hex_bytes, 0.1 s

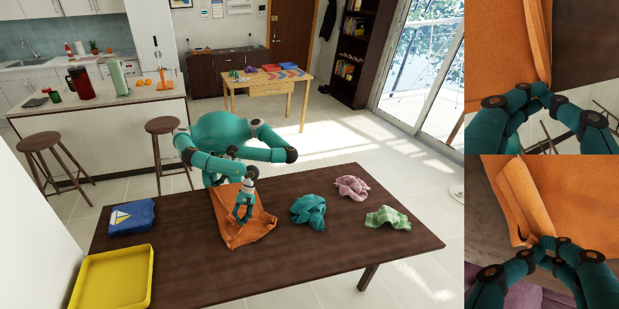R -2 883 716, -24 88 -42, 92 35 19, 0, tips 0 -4 145, 12 6 148, -12 1 145. L -145 912 1014, -49 86 -10, -85 -50 -18, 0, tips 0 7 146, 12 -2 147, -12 -6 148. Base. Camera 959, -3 58 82, 100 5 0

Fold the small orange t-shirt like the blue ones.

81B86F83E84B7F07E8FEE8008008008008008008008008008017C880579B7FC7FDFFF800800800800800800800800800800800800
